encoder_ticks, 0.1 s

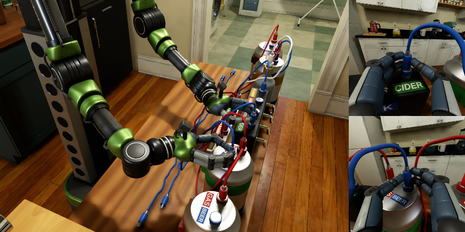R joints 27 14 66 92 -78 -12, 694 -311 239, 98 20 1, 20 -98 3, 11, tips 0 -12 142, 12 16 146, -12 15 146. L joints -25 20 51 121 -32 -38, 715 -98 203, 98 -21 1, -21 -98 -4, 11, tips 0 15 142, 12 -13 146, -12 -13 146. Torso joints 746. Base. Camera 760 -804 747, -31 71 -63, 92 40 0
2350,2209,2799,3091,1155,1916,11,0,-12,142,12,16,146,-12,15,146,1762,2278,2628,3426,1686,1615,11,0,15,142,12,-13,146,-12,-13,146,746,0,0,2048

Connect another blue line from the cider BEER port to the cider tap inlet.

2349,2219,2760,3093,1156,1896,0,0,11,129,12,-8,136,-12,-9,135,1763,2295,2574,3466,1669,1574,0,0,-11,129,12,9,135,-12,11,134,745,0,0,2048
